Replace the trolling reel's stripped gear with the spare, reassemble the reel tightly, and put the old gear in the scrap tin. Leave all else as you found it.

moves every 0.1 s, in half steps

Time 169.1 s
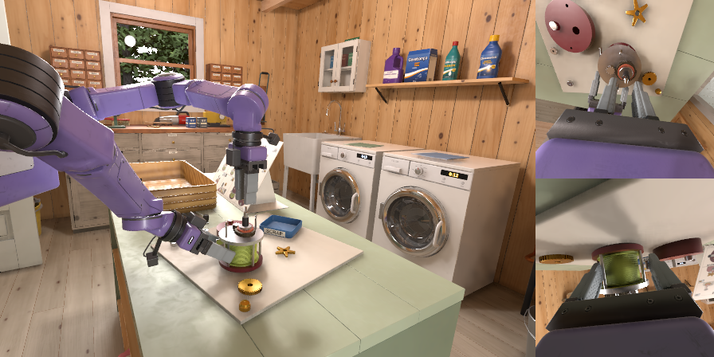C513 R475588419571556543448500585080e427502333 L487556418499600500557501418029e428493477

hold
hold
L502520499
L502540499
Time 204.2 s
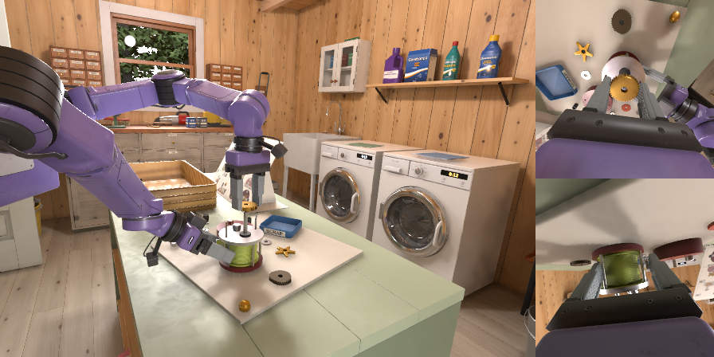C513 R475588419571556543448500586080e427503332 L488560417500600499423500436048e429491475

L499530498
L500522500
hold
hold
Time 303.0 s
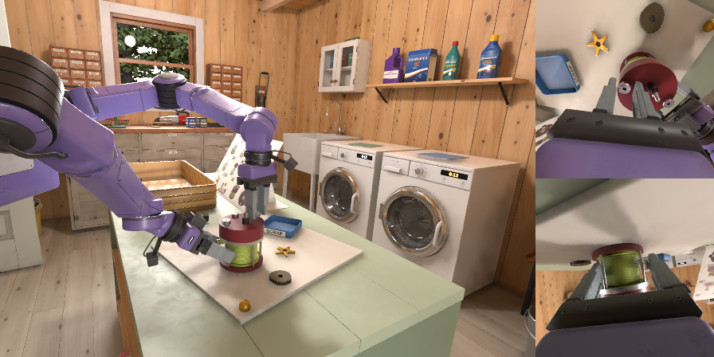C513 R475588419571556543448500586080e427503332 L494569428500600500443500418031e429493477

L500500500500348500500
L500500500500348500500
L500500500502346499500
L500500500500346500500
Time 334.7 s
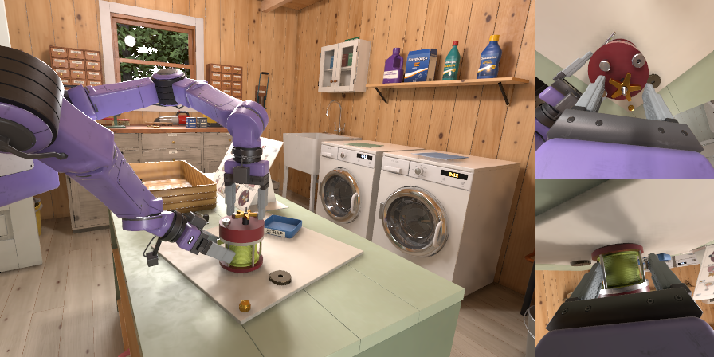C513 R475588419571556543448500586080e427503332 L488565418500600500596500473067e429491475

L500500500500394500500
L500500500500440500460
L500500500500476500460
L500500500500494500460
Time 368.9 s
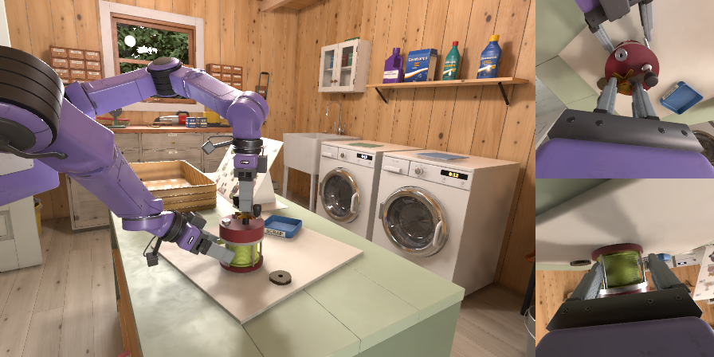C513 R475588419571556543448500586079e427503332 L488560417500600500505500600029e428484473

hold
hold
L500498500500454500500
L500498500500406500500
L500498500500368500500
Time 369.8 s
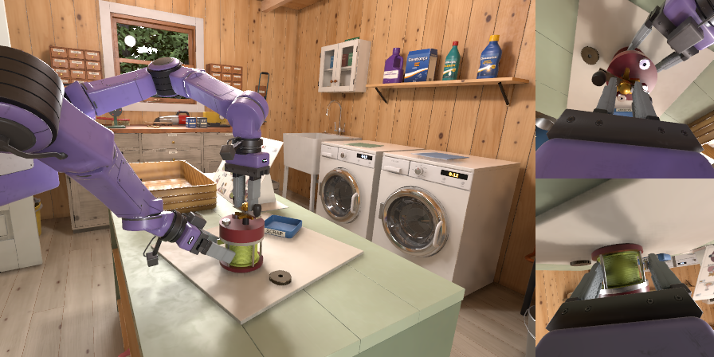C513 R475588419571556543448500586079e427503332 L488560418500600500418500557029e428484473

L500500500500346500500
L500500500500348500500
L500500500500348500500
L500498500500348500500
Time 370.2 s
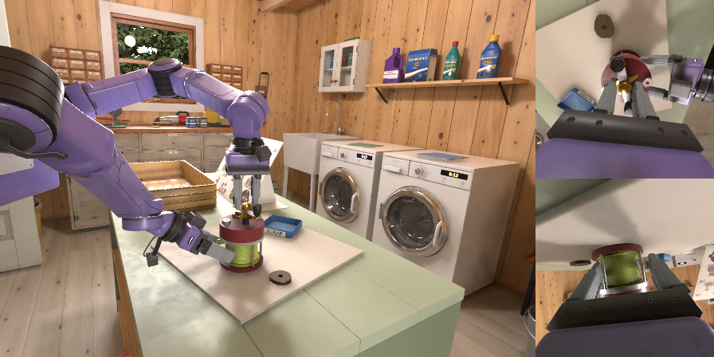C513 R475588419571556543448500586079e427503332 L488560418500600500406500466029e428484473

L500498500499348498500
L500500500499348498500
L500500500500348500500
L500500500500348500500
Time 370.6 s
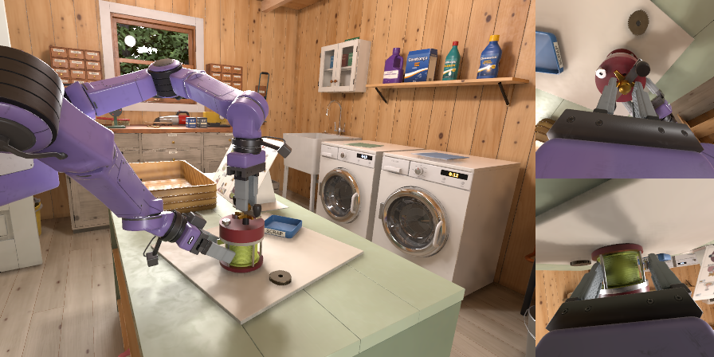C513 R475588419571556543448500586079e427503332 L488560418500600500463500407029e428485473

L500500500500346500500
L500500500500346500500
L500500500500348500500
L500500500500348500500e499496498
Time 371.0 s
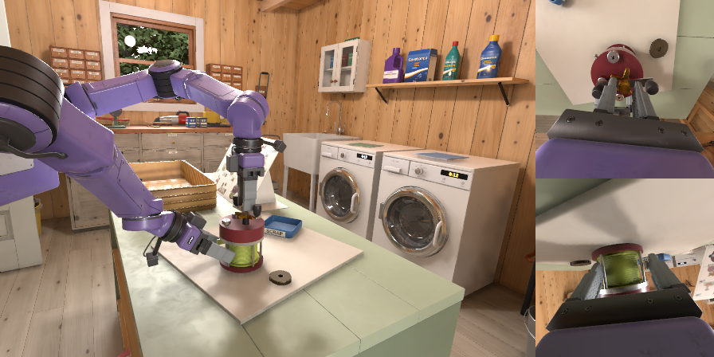C513 R475588419571556543448500586079e427503332 L488560418500600500545500411029e428485473

L500500500500348500500
L500500500500348500500
L500500500500348500500
L500500500500348500500
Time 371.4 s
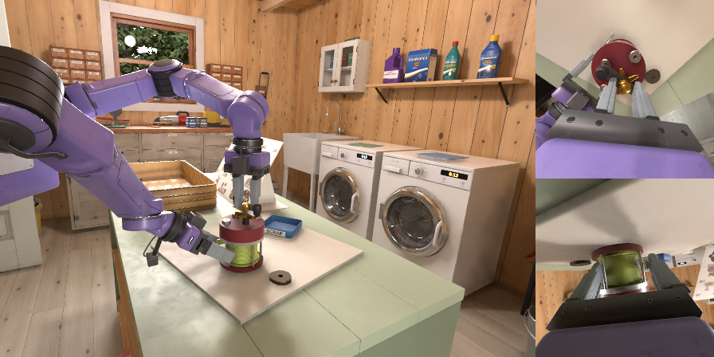C513 R475588419571556543448500586079e427503332 L488560418500600500593500464029e428485473

L500500500500346500500
L497500499500346500500
L498500501500354500500
L500500500500394500500
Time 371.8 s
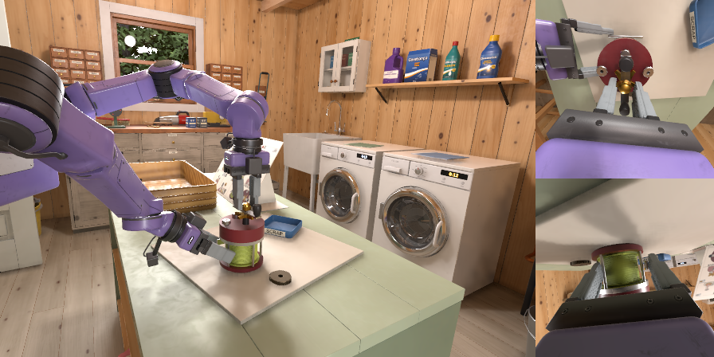C513 R475588419571556543448500586079e427503332 L488560418500600500584500554029e428485473

L500500500500440500470
hold
hold
hold
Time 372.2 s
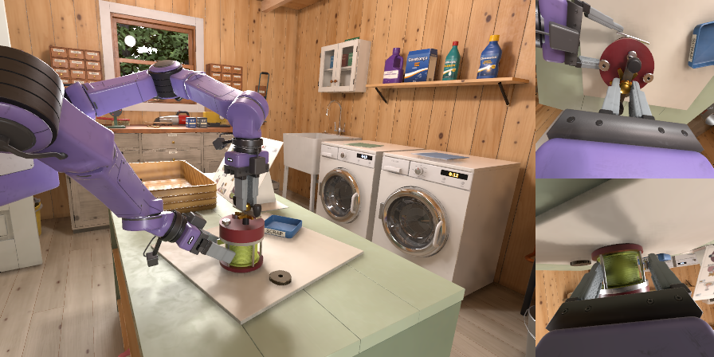C513 R475588419571556543448500586079e427503332 L488560418500600500574500568020e428485473

L500500500500508500500
L500500500500548500500
L500500500500594500500
L500500500500630500500
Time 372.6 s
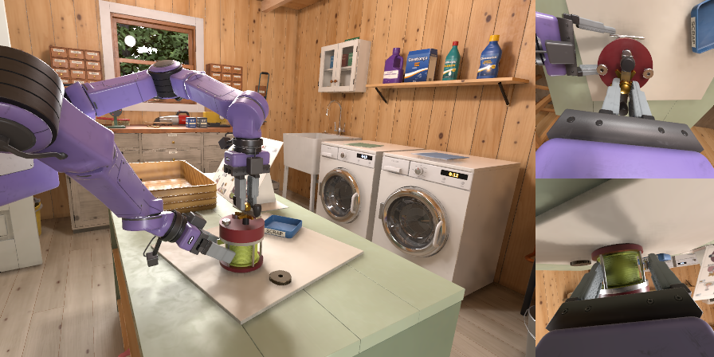C513 R475588419571556543448500586079e427503332 L488560418500600500590500543020e428485473

L500500500500646500500
L500500500500650500500
L500500500500652500500
L500500500500652500500
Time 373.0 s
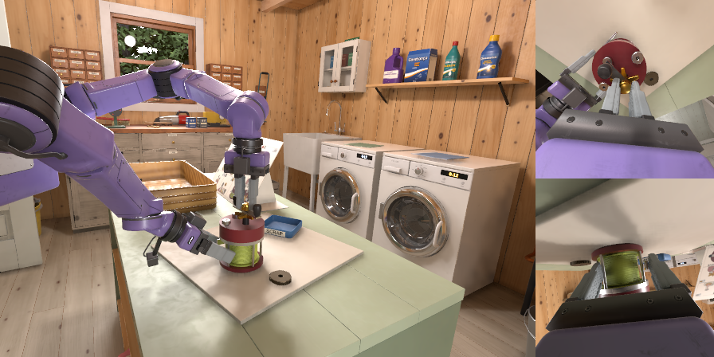C513 R475588419571556543448500586079e427503332 L488560418500600500593500463020e428485473

L500500500500652500500
L500500500500652500500
L500500500500652500500
L500500500500654500500
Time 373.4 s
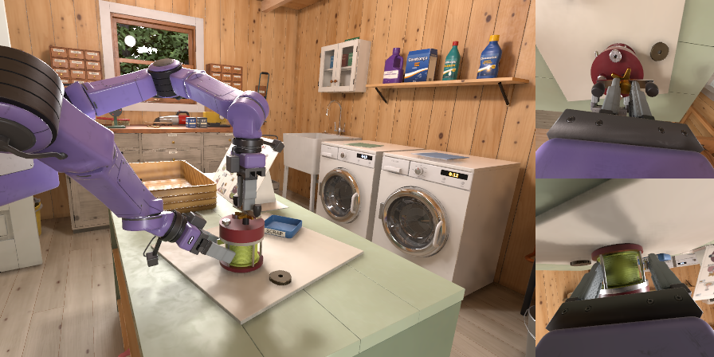C513 R475588419571556543448500586079e427503332 L488560418500600500534500406020e428485473

L500500500500654500500
L500500500500654500500
L500500500500652500500
L500500500500652500500
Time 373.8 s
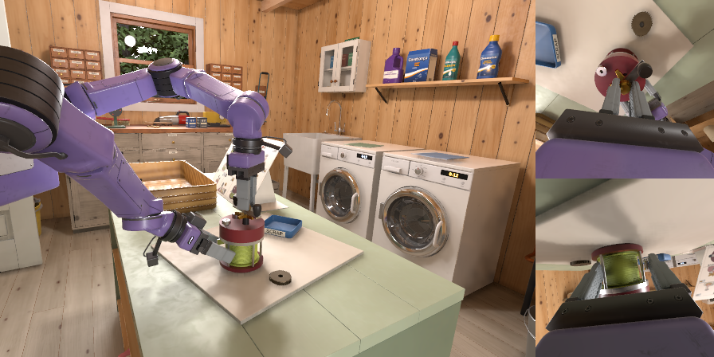C513 R475588419571556543448500586079e427503332 L488560418500600500452500412020e428484473

L500500500500652500500
L500500500500652500500
L500500500500652500500
L500500500500654500500
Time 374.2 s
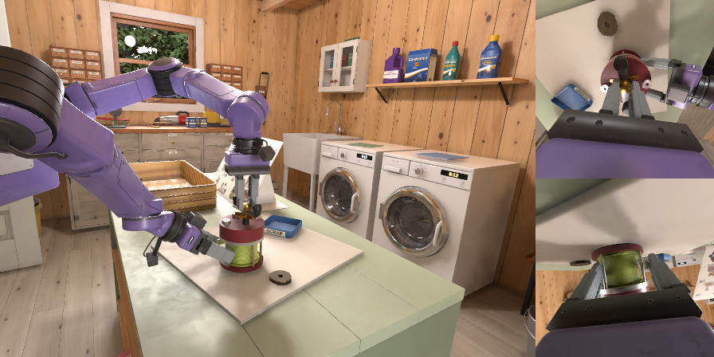C513 R475588419571556543448500586079e427503332 L488560418500600500403500478020e428484473

L500500500500654500500
L500500500500654500500
L500500500500652500500
L500500500500652500500
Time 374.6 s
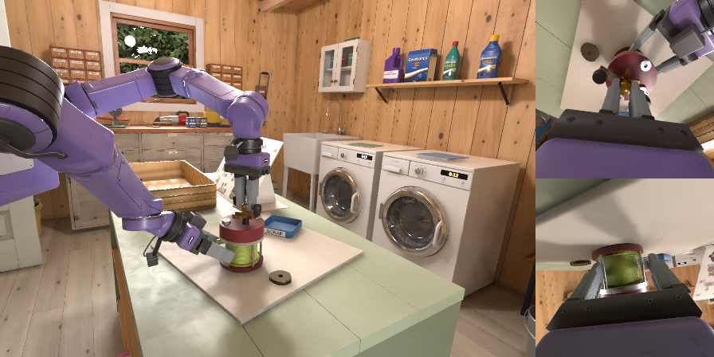C513 R475588419571556543448500586079e427503332 L488560418500600500419500558020e428484473

L500500500500652500500
L500500500500652500500
L500500500500646500500
L500500500500606500500
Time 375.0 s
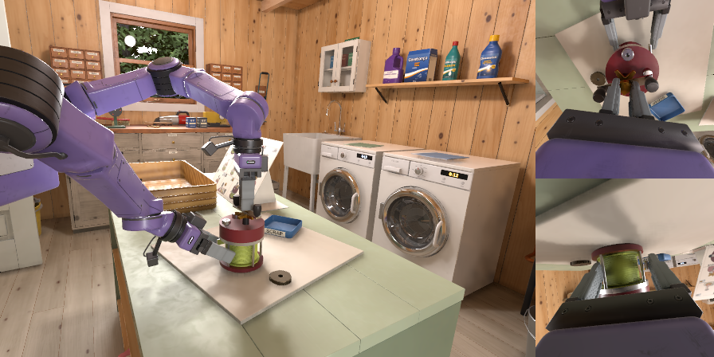C513 R475588419571556543448500586079e427503332 L488560418500600500488500599020e428484473

L500500500500560500510
hold
hold
hold
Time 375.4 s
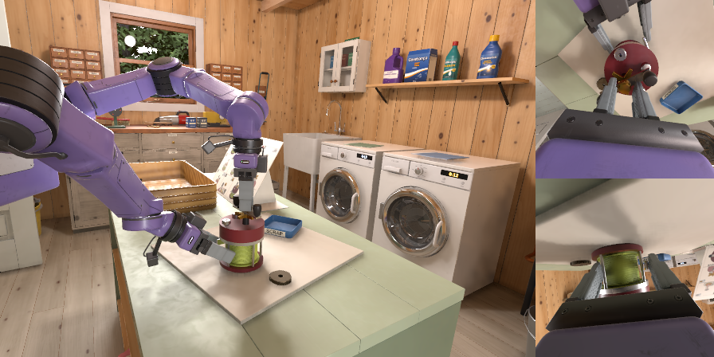C513 R475588419571556543448500586079e427503332 L488560418500600500505500600030e428484473

hold
hold
L499500498500454500500
L499500498500406500500
L499500498500368500500
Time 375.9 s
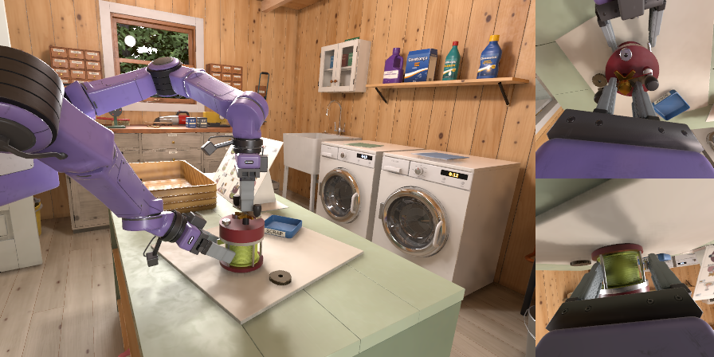C513 R475588419571556543448500586079e427503332 L488560418500600500477500597030e428484472

L500500500500354500500
L500500500500350500500
L500500500500348500500
L500500500500348500500
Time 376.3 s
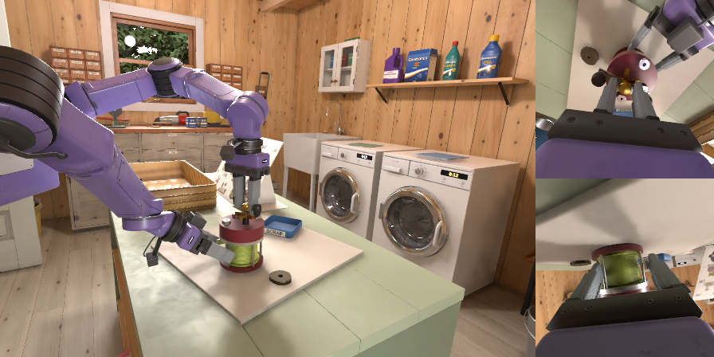C513 R475588419571556543448500586079e427503332 L488560417500600500413500548030e428484472

L500500500500346500500
L500500500499346498500
L500500500499346498500
L500500500500348500500
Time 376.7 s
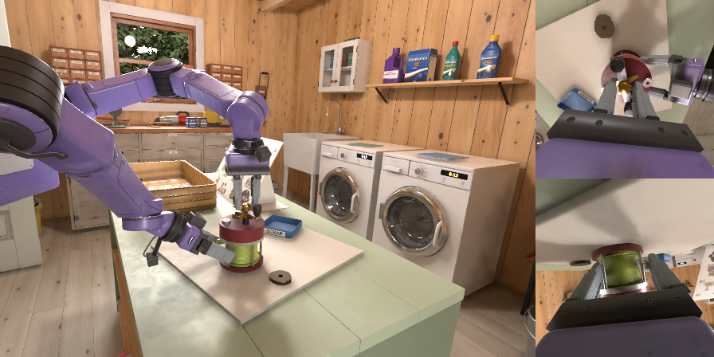C513 R475588419571556543448500586079e427503332 L488560418500600500403500476030e428484473

L500500500500348500500
L500500500500348500500
L500500500500348500500
L500500500500348500500
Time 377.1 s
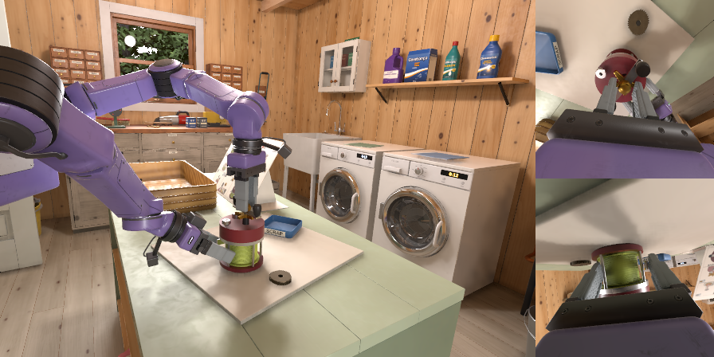C513 R475588419571556543448500586079e427503332 L488560418500600500453500412030e428485473

L500500500500348500500
L500500500500348500500
L500500500500348500500
L500500500500348500500e499496498
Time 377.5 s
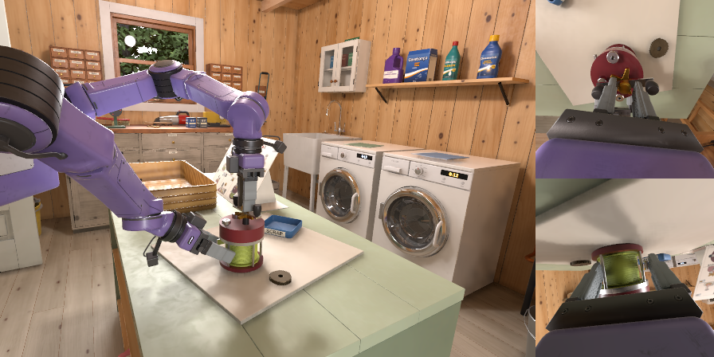C513 R475588419571556543448500586079e427503332 L488560418500600500544500410030e428485473

L500500500500348500500
L500500500500346500500
L499500498500346500500
L499500498500348500500
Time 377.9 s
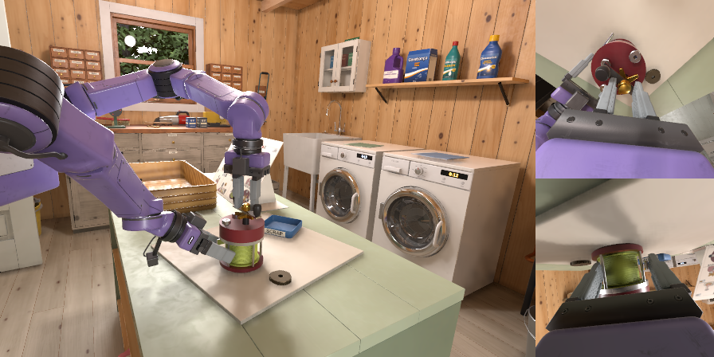C513 R475588419571556543448500586079e427503332 L488560418500600500597500474030e428485473

L499500498500348500500
L498498501500348500500
L498500501500354500500
L500500500500394500500
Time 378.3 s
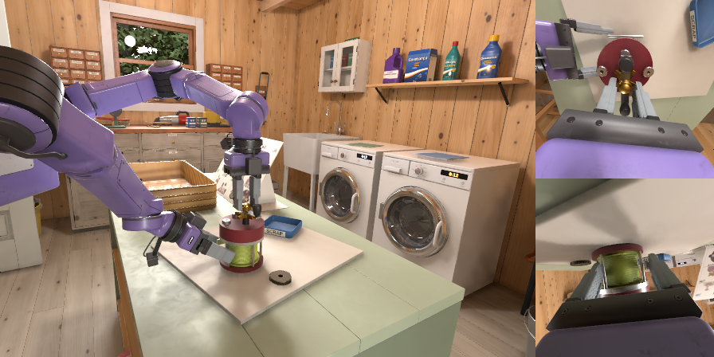C513 R475588419571556543448500586079e427503332 L488560417500600500584500553030e428485473

L500500500500440500470
hold
hold
hold
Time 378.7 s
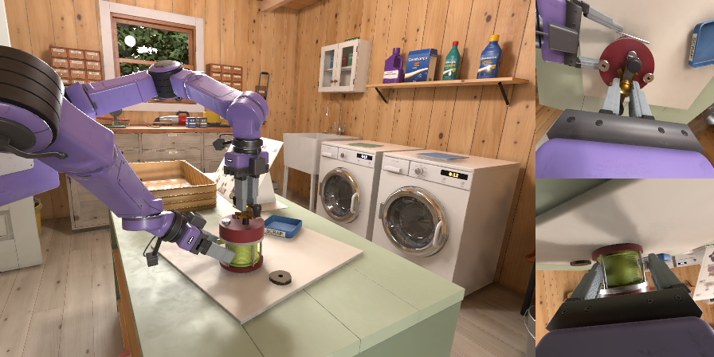C513 R475588419571556543448500586079e427503332 L488560418500600500574500567020e428486473

L500500500500508500500
L500500500500548500500
L500500500501592502500
L500500500501628502500
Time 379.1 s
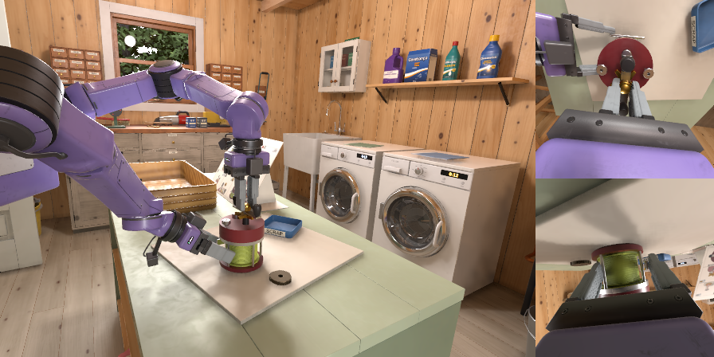C513 R475588419571556543448500586079e427503332 L488560418500600500590500543020e428486473

L500500500500644500500
L500500500500650500500
L500500500500652500500
L500500500500654500500
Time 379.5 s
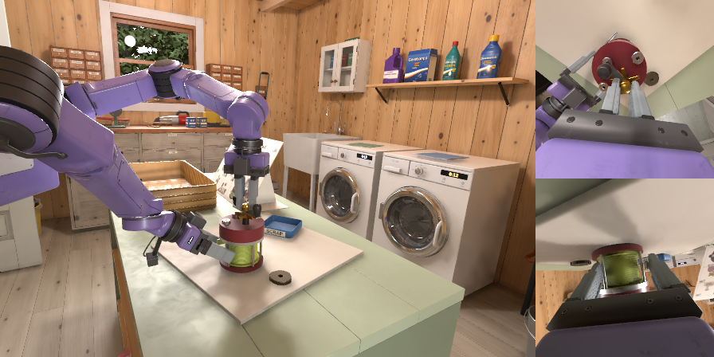C513 R475588419571556543448500586079e427503332 L488560418500600500593500463019e428485473

L500500500500654500500
L500500500500654500500
L500500500500652500500
L500500500500652500500
